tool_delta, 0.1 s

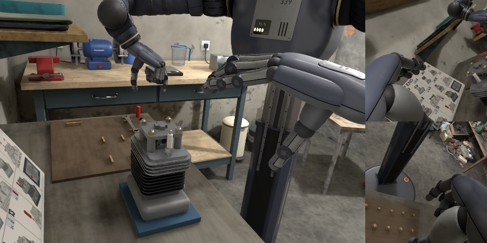R -82 213 793, -3 100 5, 99 3 11, 44, tips 15 6 125, 15 88 126, 7 43 74, -10 40 66, -21 39 59. L 90 120 320, -51 76 40, 60 65 -47, 96, tips 15 12 123, 21 -106 124, 4 -107 125, -13 -107 121, -28 -103 103. Base. Camera 1286, 3 36 93, 100 -7 0

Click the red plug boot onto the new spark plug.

R550491520499498499495t500504500i500496500m500500500r500499500l500500500 L500500500500500500500t500499501i500500500m500501500l500498500 B500500500
